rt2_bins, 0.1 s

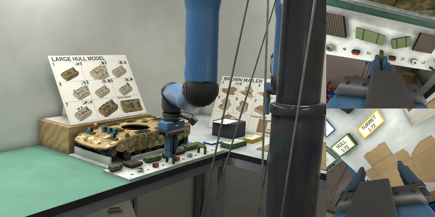R 273 -453 154, 0 0 -100, -26 -97 0, 94. L 330 90 37, 0 0 -100, 14 -99 0, 11. Base. Camera -776 1048 444, 76 -63 -16, -63 -77 3

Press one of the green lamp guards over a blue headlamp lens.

0 128 128 128 128 128 128 0 130 129 140 128 128 128 254 128 128 128
